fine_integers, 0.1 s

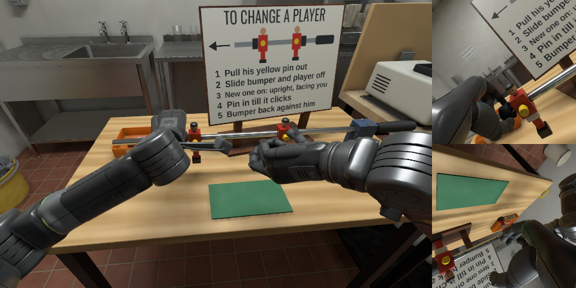R 515 -110 183, 99 11 -10, -15 81 -57, 59, tips 15 10 124, 24 83 125, 6 84 125, -10 40 66, -22 39 59. L 611 106 131, 57 8 -82, -81 -11 -57, 14, tips 15 -27 124, 16 -66 125, 7 -45 62, -10 -43 56, -22 -41 51. Camera 165 1 436, 81 2 -59, 3 -100 -1
51466,-10999,18271,-5966,15771,-3750,5855,1522,985,12396,2401,8313,12531,640,8367,12543,-992,4041,6598,-2161,3871,5943,61144,10595,13106,-19815,17256,-5421,1353,1545,-2727,12358,1554,-6641,12512,680,-4518,6223,-1030,-4287,5596,-2210,-4143,5075

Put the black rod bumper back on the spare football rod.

51026,-13731,19554,-5965,15776,-3786,5855,1529,995,12398,2400,8331,12532,637,8384,12546,-1000,4014,6558,-2137,3869,5953,61261,9383,13107,-19812,17270,-5468,8,1663,-4200,11923,1761,-5098,12075,683,-4436,6279,-1043,-4312,5588,-2160,-4148,5107
